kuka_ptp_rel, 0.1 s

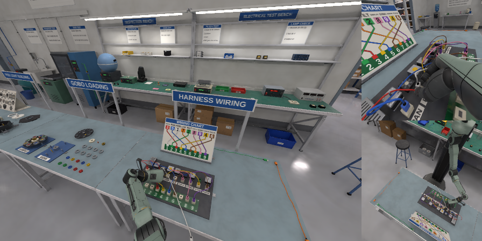R joints -54 31 56 -52 -87 144, 606 397 843, 61 17 -78, 27 -96 0, 2, tips 20 41 149, 21 69 151, 8 54 75, -13 52 67. Torso joints 673. Base. Head 22 32. Camera 110 32 1676, 78 32 -53, 38 -93 0

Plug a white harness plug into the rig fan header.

PTP_REL {A1 -0.01, A2 -0.17, A3 0.62, A4 0.01, A5 -0.27, A6 -0.33}
GRIP(0.0)
